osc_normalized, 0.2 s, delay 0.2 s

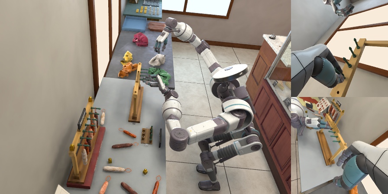R 657 -454 345, 0 0 -100, 70 72 0, 37, tips 22 29 153, 30 87 155, 6 86 154. L 768 -91 262, 100 -4 -3, 0 64 -77, 0, tips 21 -46 153, 25 -69 155, 9 -56 79. Base. Camera 758 1468 1332, 0 -78 -62, -100 -6 8

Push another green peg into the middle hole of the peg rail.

[0.000, 0.000, 0.000, 0.000, 0.000, 0.000, 0.38, 0.000, 0.000, 0.000, 0.000, 0.000, 0.000, 0.000, 0.000, 0.000, 0.021, 0.001, -0.004, 0.001, -0.001, -0.016, 1.00, 0.011, -0.025, -0.013, 0.003, 0.010, -0.008, 0.000, 0.000, 0.000, 0.000, 0.000, 0.000]
